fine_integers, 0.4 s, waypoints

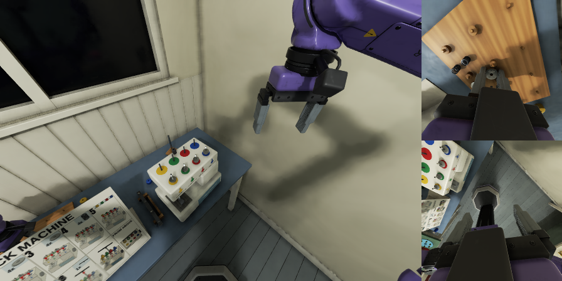R 389 -169 1267, 0 0 -100, 0 -100 0, 94. L 296 749 742, 0 -1 -100, 100 4 0, 27. Base. Camera 133 -2 1465, 73 -2 -68, -3 -100 0
38897,-16913,126734,-31404,-16,-17,9400,29604,74875,74237,21684,22650,-23,2695,0,0,0

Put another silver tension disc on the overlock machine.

38970,-16882,126765,-31402,-13,-22,9400,29786,74583,76608,21758,22740,10,40,3,2,-3
